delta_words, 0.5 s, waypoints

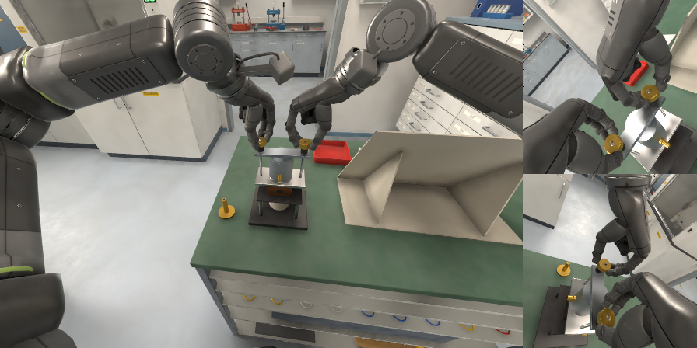R 91 228 364, 1 100 0, -83 1 55, 19, tips 17 29 124, 25 63 125, 5 64 125, -10 41 57, -21 41 51. L -9 228 377, 0 100 0, -49 0 -87, 19, tips 16 -29 124, 23 -64 125, 5 -63 125, -10 -42 56, -22 -41 52. Base. Head 18 37. Camera 463, -2 66 75, 100 2 0

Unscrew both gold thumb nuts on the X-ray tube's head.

R away 2 ccw 51 tipleft 1 close 15t502537483i497484494m500484492r499502499l500500500 L right 1 up 1 away 1 tipaway 1 ccw 50 close 15t502464483i497519492m500518491r500499499l500500500 B500500500
